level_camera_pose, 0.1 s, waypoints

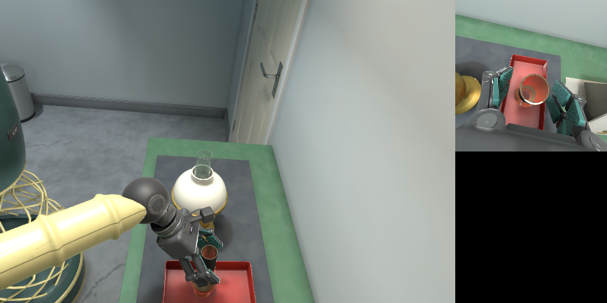R 51 661 402, 60 80 -2, -5 2 -100, 76. Camera 809, 9 64 77, 99 -14 0
R513665351560580498495502400076

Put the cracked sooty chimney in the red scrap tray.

R513665351560580498495501400076
